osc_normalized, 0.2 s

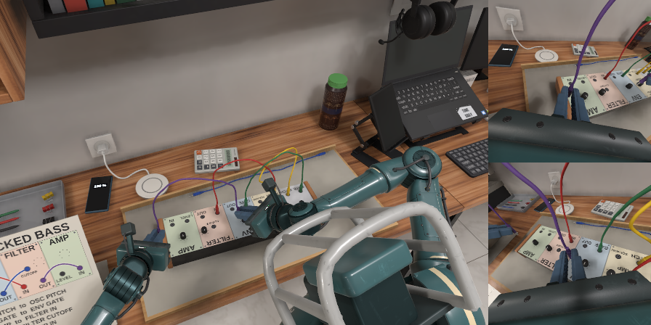R 445 48 143, 69 48 -55, 57 -82 0, 8. L 455 269 132, 79 -38 -48, -43 -90 0, 8. Base. Camera -104 229 919, 66 -23 -71, -32 -95 0

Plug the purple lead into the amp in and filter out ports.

[0.095, 0.268, -0.030, 0.000, 0.000, 0.000, 0.99, 0.086, -0.075, -0.004, 0.000, 0.000, 0.000, 0.99, 0.000, 0.000, 0.000]
